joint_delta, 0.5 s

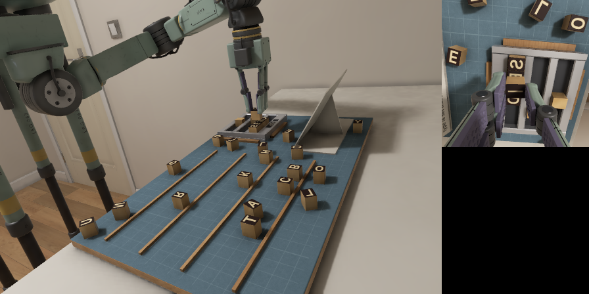R joints -71 101 78 102 -103 -99 63, 687 158 98, 0 0 -100, -100 10 0, 21. Torso joints 583. Base. Camera 893 -506 295, -40 83 -39, 92 36 -16

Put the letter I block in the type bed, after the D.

R483493506443523492625492
